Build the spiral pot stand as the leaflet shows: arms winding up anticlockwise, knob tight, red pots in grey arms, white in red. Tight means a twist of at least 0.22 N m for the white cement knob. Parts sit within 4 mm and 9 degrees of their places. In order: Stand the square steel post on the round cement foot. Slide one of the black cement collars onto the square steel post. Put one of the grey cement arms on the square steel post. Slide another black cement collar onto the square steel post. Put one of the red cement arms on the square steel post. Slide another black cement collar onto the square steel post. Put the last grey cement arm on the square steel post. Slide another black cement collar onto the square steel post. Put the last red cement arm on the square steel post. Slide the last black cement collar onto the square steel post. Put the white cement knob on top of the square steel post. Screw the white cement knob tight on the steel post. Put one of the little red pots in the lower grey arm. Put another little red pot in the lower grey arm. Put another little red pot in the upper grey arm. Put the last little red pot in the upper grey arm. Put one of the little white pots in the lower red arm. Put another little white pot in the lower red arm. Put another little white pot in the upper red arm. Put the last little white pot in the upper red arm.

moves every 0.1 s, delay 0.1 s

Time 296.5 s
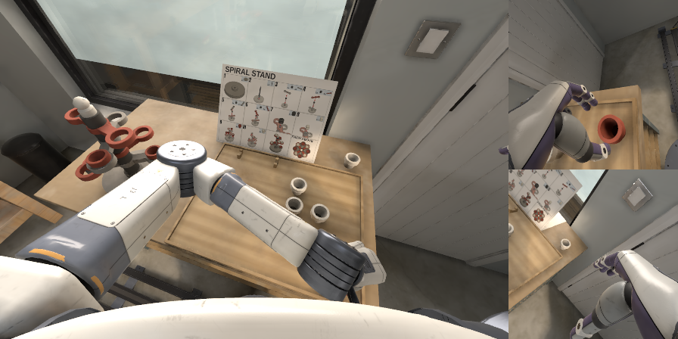C552 R611560294500600500498500600096t515488623i521606624m504606625r487607622l472604602e637568215 L551621266499600500403499478063t515492624i524414626m506414626r490459566l478461560e461580311 E500552

L500526500e490537485
L500527500t500501500e490535484
L500524500e491530485
L500519500e493522488
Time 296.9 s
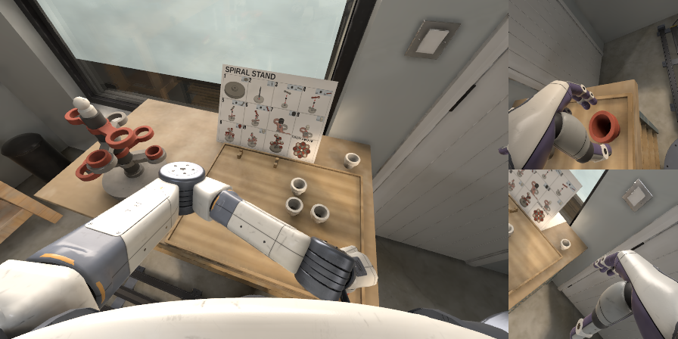C552 R611560294500600500498500600096t515488623i521606624m504606625r487607622l472604602e637568215 L552631266499600500403499478068t515494624i524412626m506411626r490459566l478461560e458591306 E500552

L500510500e496513493
hold
hold
hold
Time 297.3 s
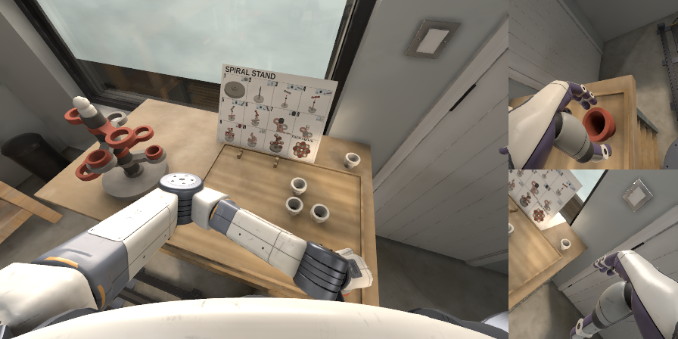C552 R611560294500600500498500600096t515488623i521606624m504606625r487607622l472604602e637567215 L551634266499600500403499478068t515494624i524412626m506411626r490459566l478461560e456597303 E500552

L500500500
Lt500495500i500504500m500505500
hold
Lt500495500m500505500
Lt500496500i500504500m500505500
Lt500496500i500504500m500505500
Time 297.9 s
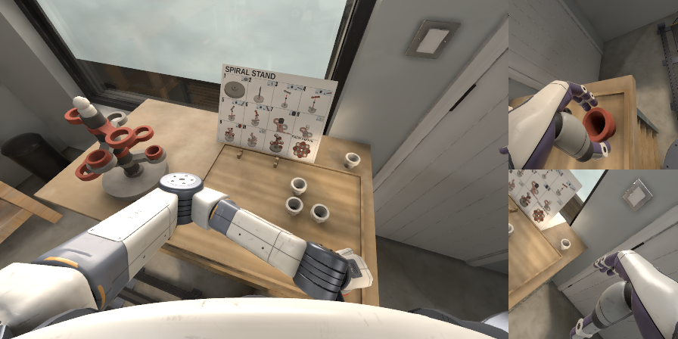C552 R611560294500600500498500600096t515488623i521606624m504606625r487607622l472604602e637567215 L551634266499600500403499478059t515490624i524415626m506416626r490459566l478461560e456597303 E500552

Lt500496500i500504500m500505500
Lt500496500i500505500m500506500
Lt500501500i500505500m500506500
Li500505500m500501500
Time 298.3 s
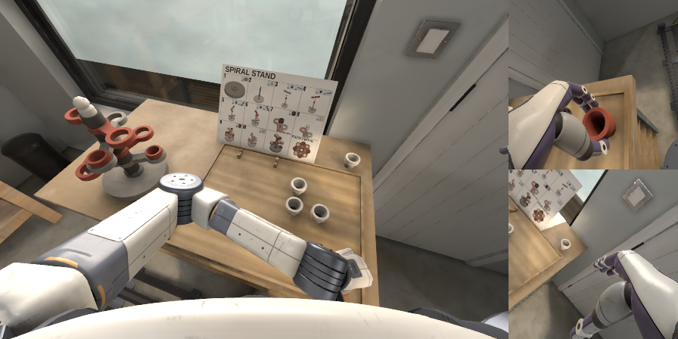C552 R611560294500600500498500600096t515488623i521606624m504606625r487607622l472604602e637567215 L551634266499600500403499478050t515487624i524421626m506422626r490459566l478461560e456597303 E500552

Li500506500m500500499
Li500506500
Lt500493500i500503500m500505499r500500499l501500499
Lt501485499i499505499m500508499r500500497l501500498
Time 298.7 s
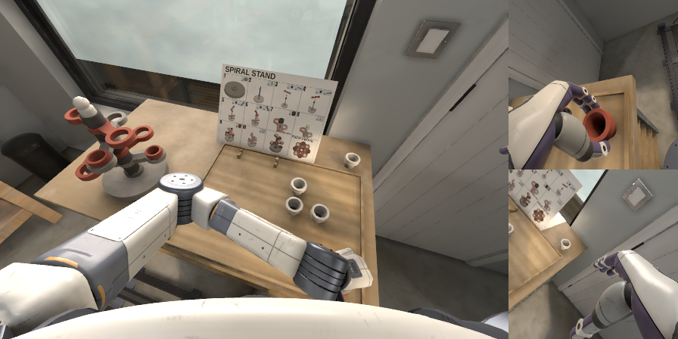C552 R611560294500600500498500600096t515488623i521606624m504606625r487607622l472604602e637567215 L551634266499600500403499478051t515489624i524425626m506423625r490459566l478461560e456597303 E500552

Lt501479497i499507498m500510498l501500497
L499492501r500500497e499503498
L497478503t501480497i499509498m500510498r500500497l501500497e499509494
L488467511500497500500t501481497i499510498e491508496
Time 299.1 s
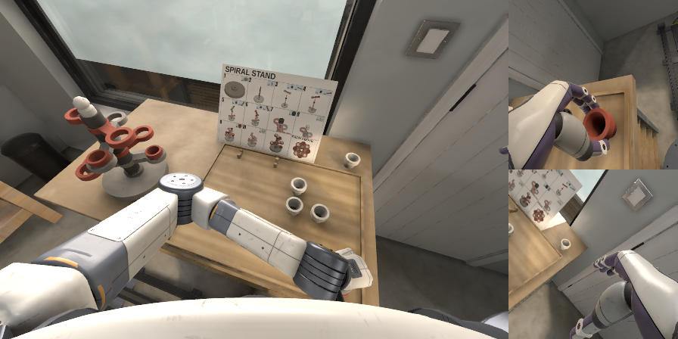C552 R611560294500600500498500600096t515488623i521606624m504606625r487607622l472604602e637567215 L551634266499600500403499478047t515487624i524425625m506425625r490460563l479461557e456597302 E500552

L474467524500494500500r500500497l501499498e476500504
L462471535500491500500m500510497r500500497l500500498
L456475540500490500500
L456475540500490500500r500499497l500500498
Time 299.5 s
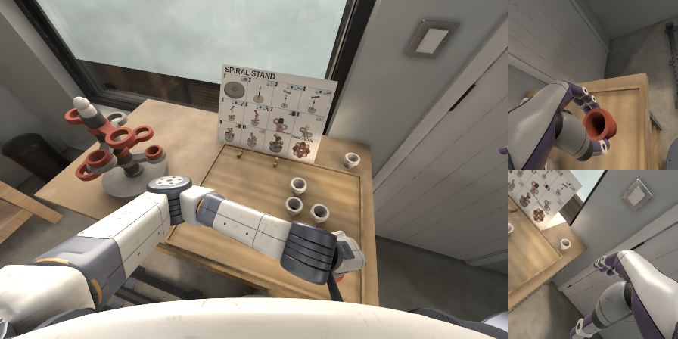C552 R611560294500600500498500600096t515488623i521606624m504606625r487607622l472604602e636568215 L543622274500600500404500471047t516487624i524425625m506425626r490460560l479461554e448598303 E500552

L457476540500490501500
L458475540500490501500e454487503
L457476540500490501500r500499499l500499499e455489498
L456475541500490500500e454487496
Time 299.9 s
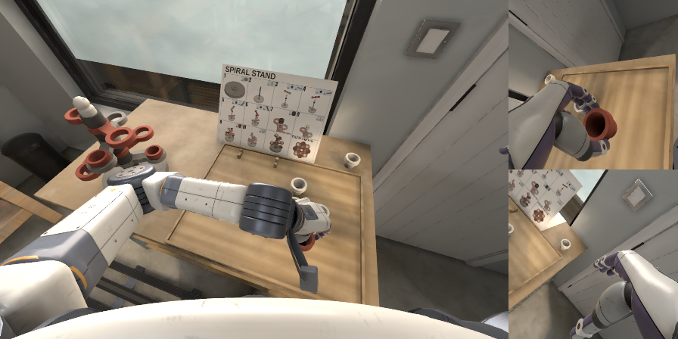C552 R611560294500600500498500600096t515488623i521606624m504606625r487607622l472604602e637568215 L526613288500600500409500459047t516487624i524425625m506425625r490459557l479461552e430593305 E500552

L456475541500490500500e454482496
L457475541500490500500r499499499l500499499
L457475540500490500500
L457476540500490501500
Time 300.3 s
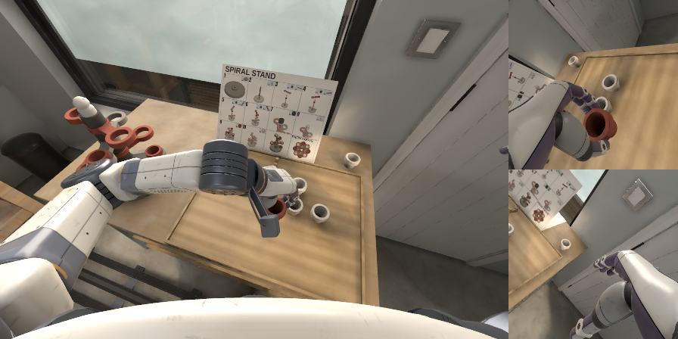C552 R611560294500600500498500600096t515488623i521606624m504606625r487607622l472604602e637567215 L508602305500600500416500446047t516487624i524425625m506425625r490458556l478459551e409585302 E500552

L456476540500489501500
L455476541500489501500
L455478540500489500500
L454480539500490500500
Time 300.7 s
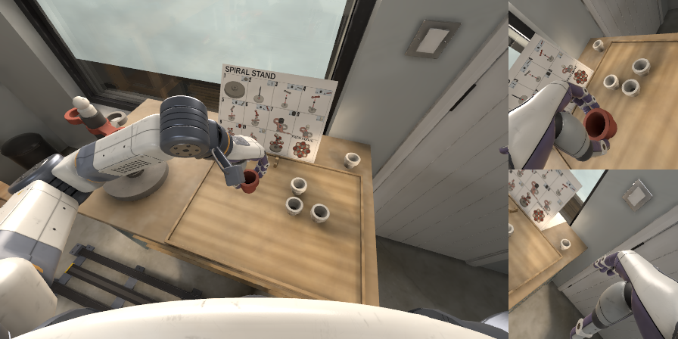C552 R611560294500600500498500600096t515488623i521606624m504606625r487607622l472604602e637567215 L493594319500600499423499436047t516487624i524425625m506425625r490458556l478459551e398579299 E500552

L452482538500489500500
L450484538500489500500
L449487536500489500500
L447489536500488500500
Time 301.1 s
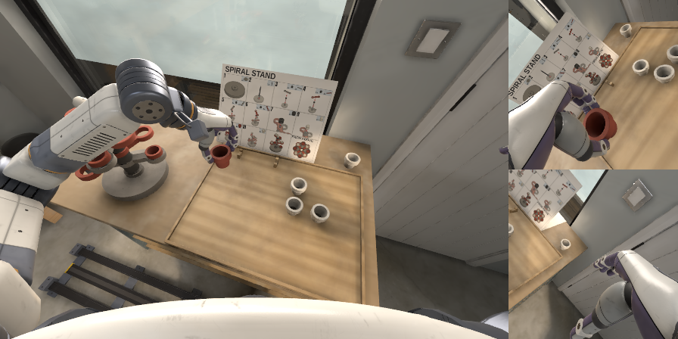C552 R611560294500600500498500600096t515488623i521606624m504606625r487607622l472604602e637567215 L472587335500600499434499425047t516487624i524425625m506425625r490458556l478459551e384573290 E500552

L447492534500488501500
L446494533500488501500
L445496532500488500500
L444497532501488500500
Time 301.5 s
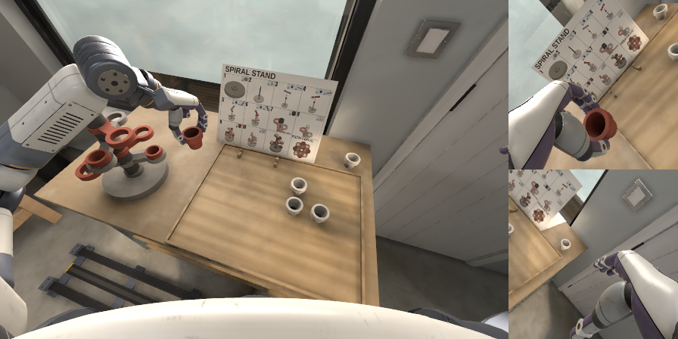C552 R611560294500600500498500600096t515488623i521606624m504606625r487607622l472604602e637567215 L454584346500600499445499417047t516487624i524425625m506425625r490458556l478459551e379571284 E500552

L444498531501488500500
L444498531501488501500e489490488
L444498531500488500500
L444498531500488500500
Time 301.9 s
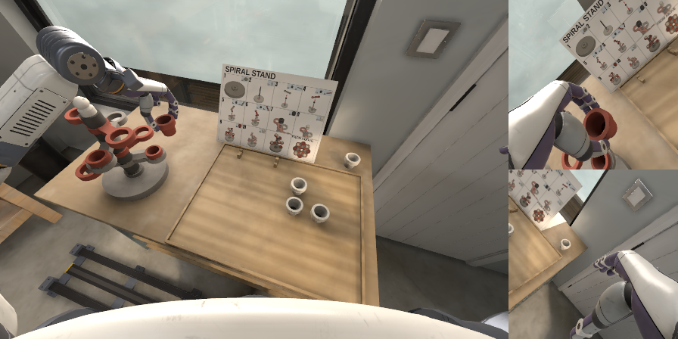C552 R611560294500600500498500600096t515488623i521606624m504606625r487607622l472604602e637567215 L433583357500600499459499409047t516487624i524425625m506425625r490458556l478459551e374568278 E500552

L444498531500488500500
L444498532501488501500
L445498532501488501500
L445498528500489501500
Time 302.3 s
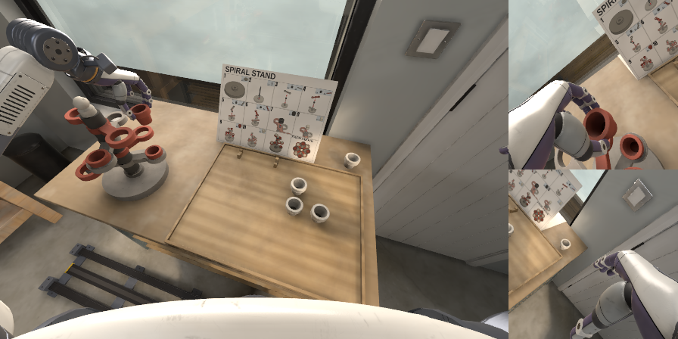C552 R611560294500600500498500600096t515488623i521606624m504606625r487607622l472604602e637567215 L411582369501600499473499404047t516487624i524425625m506425625r490458556l478459551e373566277 E500552

L444499524500490500500
L448500515500492500500
L456502505
L469502498501498501500
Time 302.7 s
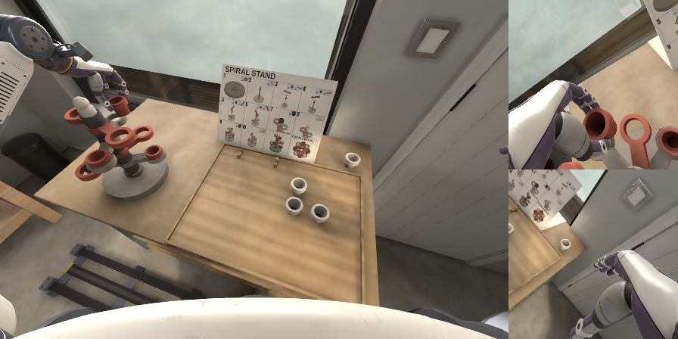C552 R611560294500600500498500600096t515488623i521606624m504606625r487607622l472604602e637567215 L388582378501600499487499401047t516487624i524425625m506425625r490458556l478459551e373564279 E500552

L484501497
hold
hold
L501500500
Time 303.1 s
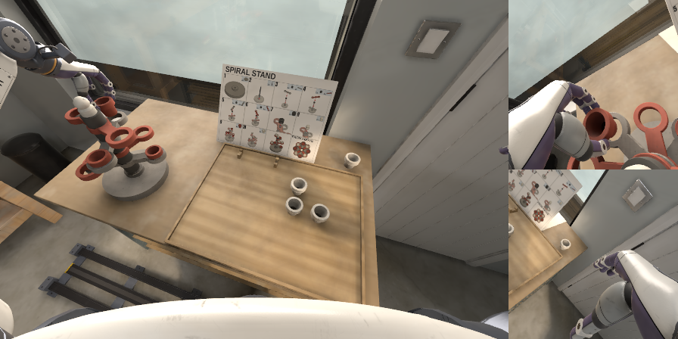C552 R611560294500600500498500600096t515488623i521606624m504606625r487607622l472604602e637567215 L382583377500600500488500401047t516487624i524425625m506425625r490458556l478459551e373564278 E500552

L500501500
L500507500500500502500
L501514501500500504500
L502520501500500504500
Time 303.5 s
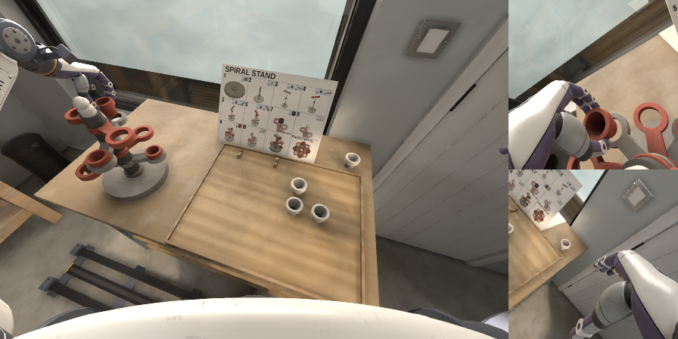C552 R611560294500600500498500600096t515488623i521606624m504606625r487607622l472604602e637567215 L382583377500600500488500401047t516487624i524425625m506425625r490458556l478459551e372564278 E500552

L501521501
L500519500
L499515500
L500509500
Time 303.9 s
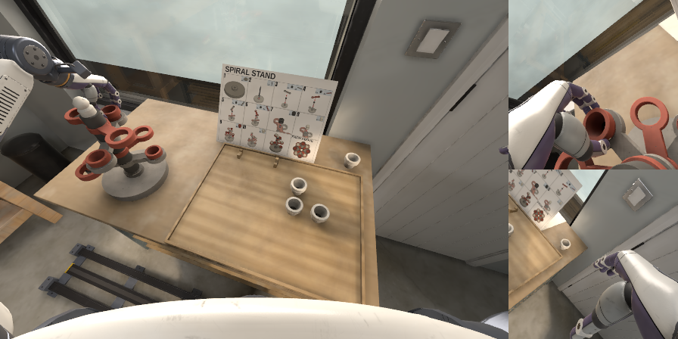C552 R611560294500600500498500600096t515488623i521606624m504606625r487607622l472604602e637567215 L382591377496600499488499401047t516487624i524425625m506425625r490458556l478459551e372567276 E500552

hold
hold
hold
Lt500490499i499504499m500505498
Lt499500500i500501500m500501500
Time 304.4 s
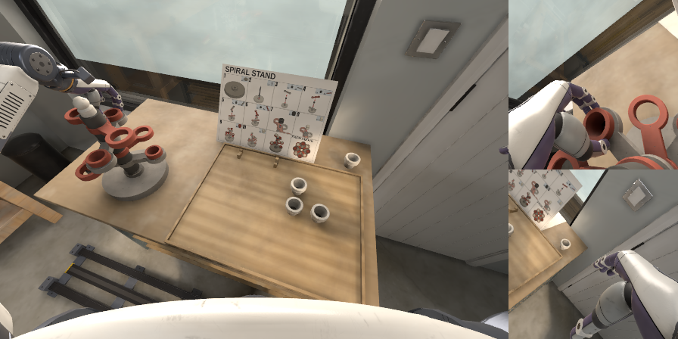C552 R611560294500600500498500600096t515488623i521606624m504606625r487607622l472604602e637567215 L382594377496600500488499401047t516487624i524425625m506425625r490458556l478459551e372568276 E500552

Lt500502500i500498500m500498500
Lt500504500i500496500m500496500
Lt500507500i500489500m500489500r500501502l500501501
Lm500490500r501503503l501503503
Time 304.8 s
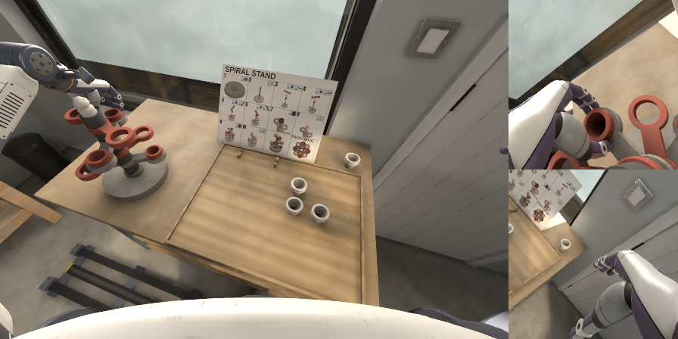C552 R611560294500600500498500600096t515488623i521606624m504606625r487607622l472604602e637567215 L382594377496600500488499401052t515490624i524423625m506423625r490458556l478459551e372568276 E500552

Lt500502500m500493500r500502506l501502505
Lt500499500i500498500m500498500
Lt500498500r500500503l500500503
Lr500500502
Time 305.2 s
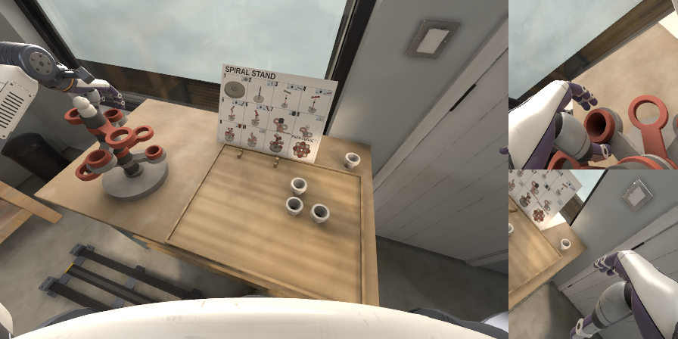C552 R611560294500600500498500600096t515488623i521606624m504606625r487607622l472604602e637567215 L382593377496600500488499401065t515493624i524413625m506413625r490460562l479461556e372568276 E500552

Lt500499500r500500502l500500502
Lr500500502
L505494501r500500502l501500502
L514485503r500500502e502493505
L528480502500501500500l500500501
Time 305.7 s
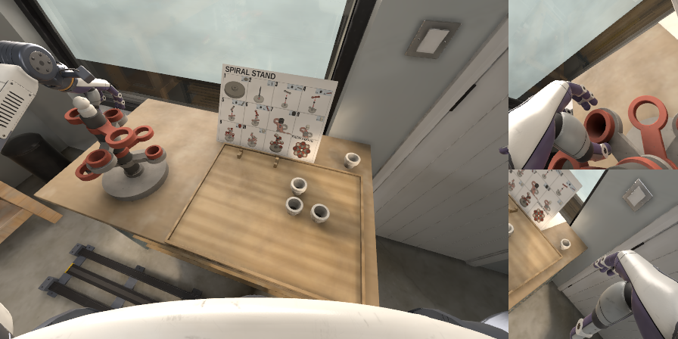C552 R611560294500600500498500600096t515488623i521606624m504606625r487607622l472604602e637567215 L383592378496600500488499401064t515493624i524413625m506413625r490460565l479461558e372568276 E500552

L541484498500503501500
L551495492501505502500
L555505487502506503500
L557512483502507503500
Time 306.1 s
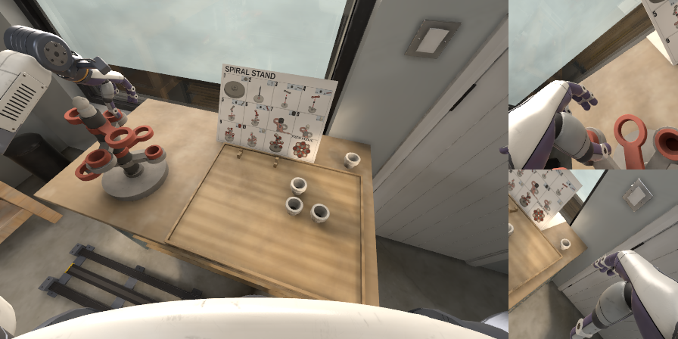C552 R611560294500600500498500600096t515488623i521606624m504606625r487607622l472604602e637567215 L399587377494600501484500401064t515493624i524413625m506413625r490460566l478461559e373566279 E500552

L559515482501508503500
L560515482501509503500
L560515482501509503500
L558514482502508503500e511509510
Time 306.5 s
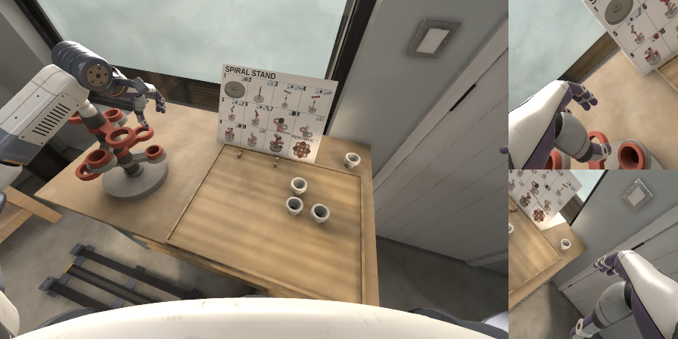C552 R611560294500600500498500600096t515488623i521606624m504606625r487607622l472604602e637567215 L421593371490599504474501404064t515493624i524413625m506413625r490460566l478461559e375570280 E500552

L559515482502508503500e514509513
L558514482502508503500
L559515482501508503500
L559514483501508503500
